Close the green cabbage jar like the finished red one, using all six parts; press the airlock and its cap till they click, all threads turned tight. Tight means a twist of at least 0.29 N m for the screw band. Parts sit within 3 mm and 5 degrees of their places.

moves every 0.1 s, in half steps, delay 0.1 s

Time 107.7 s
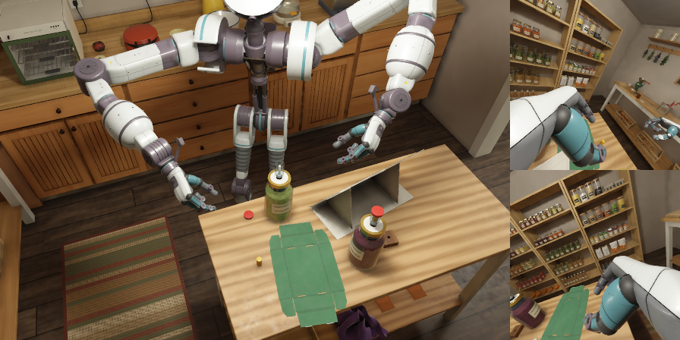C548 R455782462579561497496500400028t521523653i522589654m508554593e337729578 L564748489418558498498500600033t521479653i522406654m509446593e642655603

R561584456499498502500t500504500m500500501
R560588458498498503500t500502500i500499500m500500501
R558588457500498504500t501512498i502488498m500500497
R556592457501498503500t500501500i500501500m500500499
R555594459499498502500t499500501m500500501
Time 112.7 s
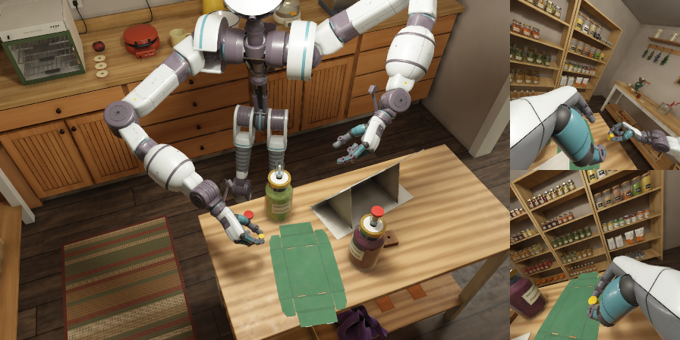C548 R494814451577564506508499400004t522541653i524576655m509555579e365756546 L564748489418558498498501600033t521479653i522406654m509446593e642655603

R521406563501488498500e476440508
R525408566500488500500e479444508
R524412567502490501500
R526416571502490501500
R526416574501490498500
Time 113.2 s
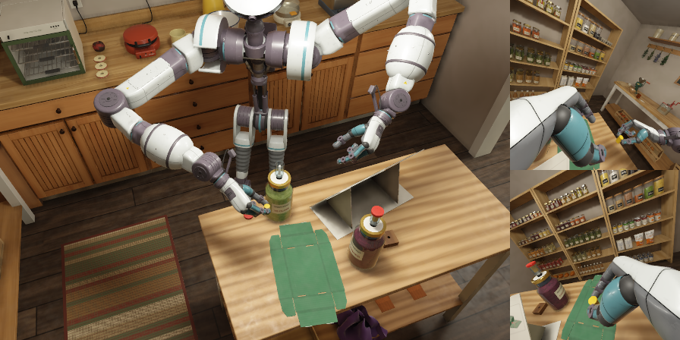C548 R500791467576564512516499401004t522541653i524576655m509555579e359744549 L564748489418558498498501600033t521479653i522406654m509446593e642655603

R527422577501488498500
R528424579500488500500e488458507
R528426582502490501500e491456506
R531434586502490501500e494464506
R528446582500492500500e495476504
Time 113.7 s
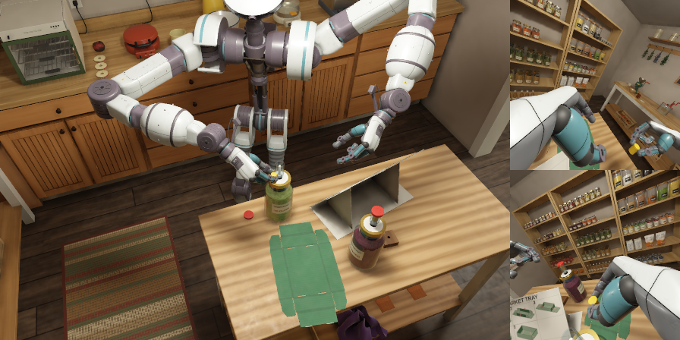C548 R507771487575564518524500403004t522541653i524576655m509555579e355735552 L564748489418558498498501600033t521479653i522406654m509446593e642655603

R525462575500494500500e497488501
R520488558501496498500e500504500
R516506539
R509512520
R503508507
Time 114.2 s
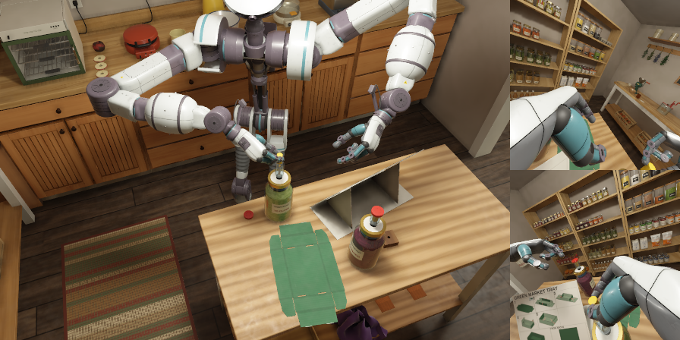C548 R513766503574564521527499404004t522541653i524576655m509555579e355733552 L564748489419558498498501600033t521479653i522406654m509446593e642655603

hold
hold
R500508500504500500500
R499516502507500500500
R500522500
R500522500
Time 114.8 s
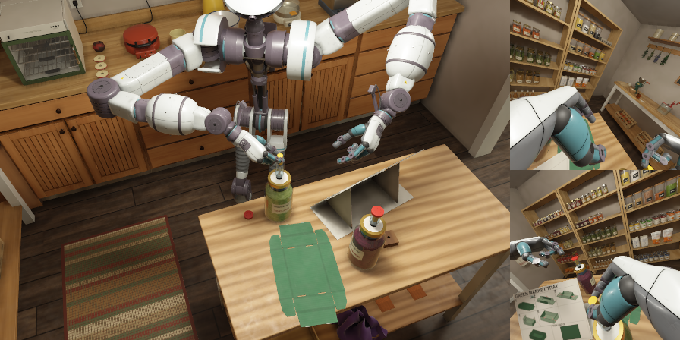C548 R513768503574563522527502404004t522541653i524576655m509555579e355735552 L564748489419558498498501600033t521479653i522406654m509446593e643655603

R500520500
R500520500
R500518500
R500514500
R500508500
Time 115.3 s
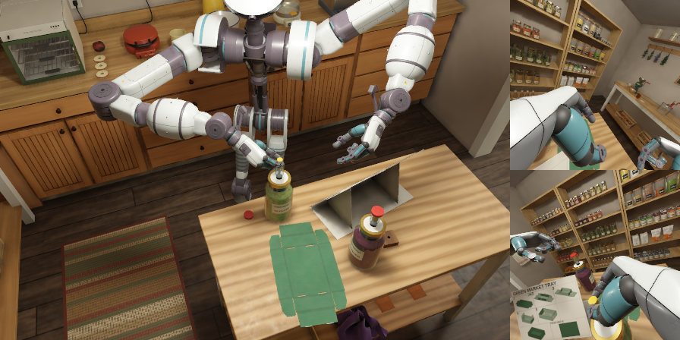C548 R513773503574563523528503404004t522541653i524576655m509555579e355738552 L564748489419558498498501600033t521479653i522406654m509446593e642655603

hold
hold
R500502500t502508498i501493498m500501500
R500504500t500503499i500498499m500501500
Rt500499500i500501500m500499500
R500502500m500499500
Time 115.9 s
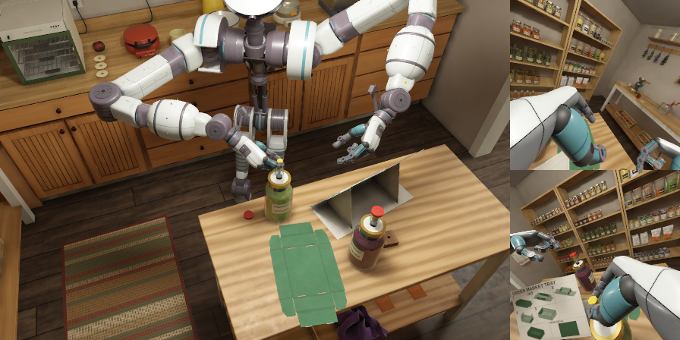C548 R513775503574563523528502404005t522541653i524577655m509556579e355739552 L564748489419558498498501600033t521479653i522406654m509446593e643655603

Rt500499500
Rt500499500i500501500
Rt500497500i499503500
R498498499t500498500i500502500m500500501
R490488496t500495500i499504500m500500502
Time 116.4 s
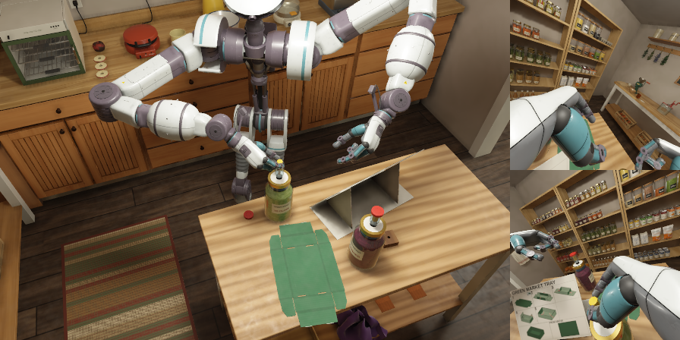C548 R513775503574563523528502404009t521538653i523580655m509555579e355740552 L564748489419558498498501600033t521479653i522406654m509446593e643655603

R478478493t500492500i499507500m500499507
R470468491t500492500m500500507e479460518
R466464490m500501506
R470466491m500500503
R478474493m500500503
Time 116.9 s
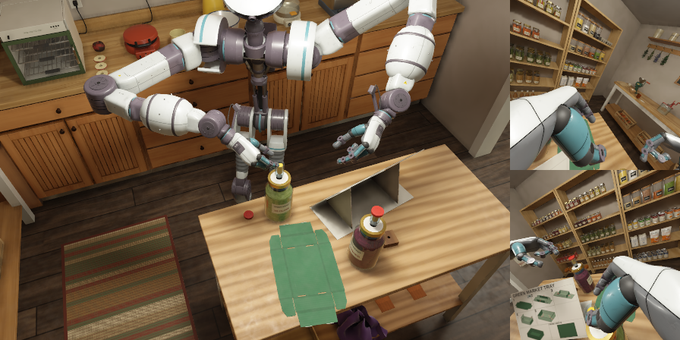C548 R507768501575563523527502404022t521529653i522587655m509555587e352733556 L564748489419558498498501600033t521479653i522406654m509446593e642655603

R489486495m500500503
hold
Rm500500503
hold
hold
Rt500495501i499506501
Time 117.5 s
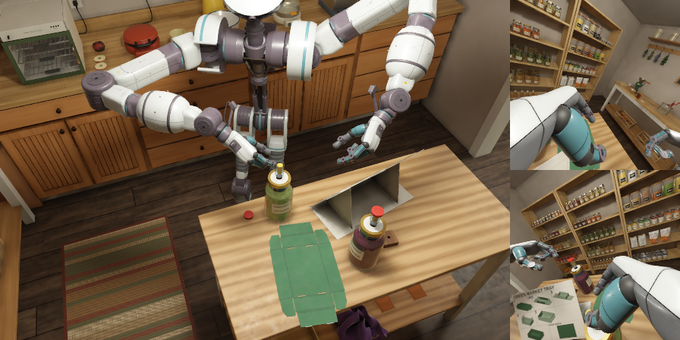C548 R505766500574563523527502404022t521529653i522587655m509554592e350730558 L564748489419558498498501600033t521479653i522406654m509446593e642655603

Rt500483502i499520502m500500501
Rt500471501i499531500
Rt501468499i500531498
Rt501474497i501523496
Rt500484497
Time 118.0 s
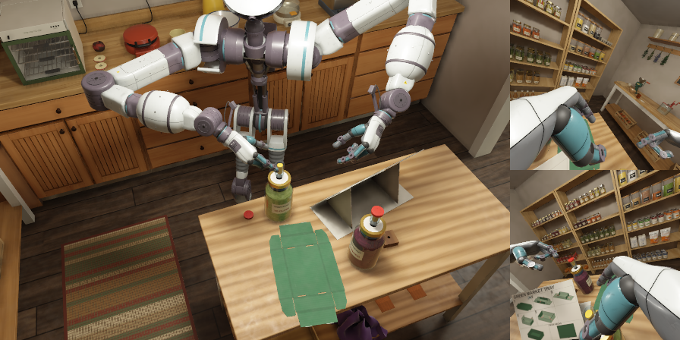C548 R505766500574563523527502404071t522497655i521622655m509554593e350730558 L564748489419558498498501600033t521479653i522406654m509446593e642655603

hold
Ri500503499
R497500501t500502501i499498501
R487500499t500506501i499494501
R472506496499500502500t500509501i500490501
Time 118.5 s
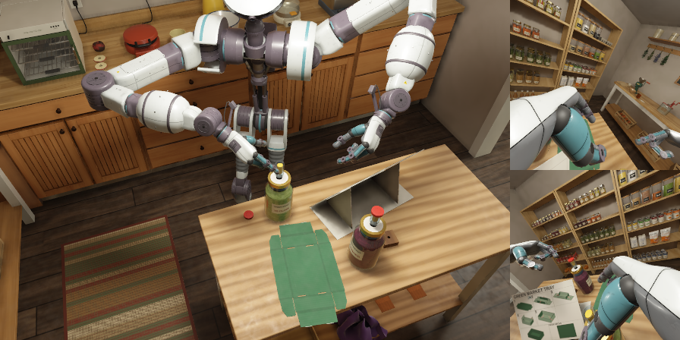C548 R504766501574563523528502404083t521487652i521626654m509554593e350730558 L564748489419558498498501600033t521479653i522406654m509446593e642655603

R457536494499498502500t500511501i500490501
R448570493498498503500t500511501i500490500e475520536
R447596494498498503500i500490500e477532535
R450602492496498502500i500490500e481534530
R457608494498498503500t500501498i500490495
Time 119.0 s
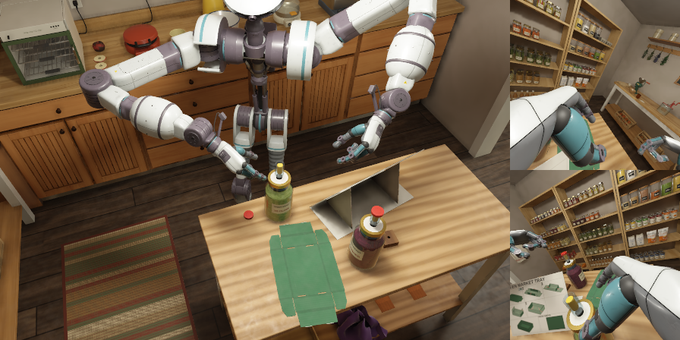C548 R493780499573565523529501404059t522503655i521609655m509554593e345733565 L564748489419558497497501600033t521479653i522406654m509446593e643655603

R461608494498496503500t500504499i501490489
R463604495497498505500t500508499i501496493
R464606496498498503500t500509498i501497492e497534512
R467610496498498503500t500510493e500532507
R470610495498498503500t501509489i500499498e506532502
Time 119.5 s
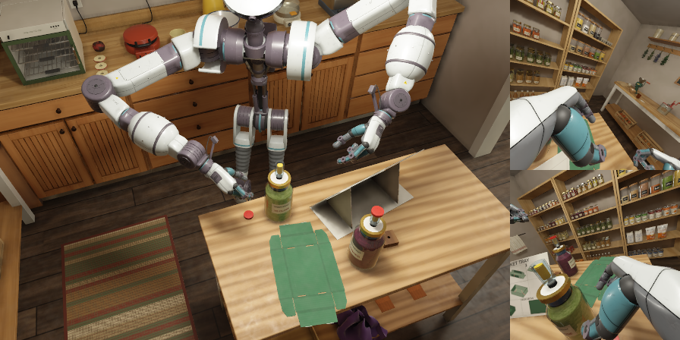C548 R483808498570567523531500405044t522512652i523597644m509554593e342743570 L564748489419558498497501600033t521479653i522406654m509446593e642655603

R474612496497498505500t500505499i500497499m500500499e508534498
R478612498497498505500t500497503i500500499m499500500e512534493
R485604498t500501497e515534488
R489592498498498503500t500502496i500500501e516530486
R492574497t500507495i500496500m500500498e515524488
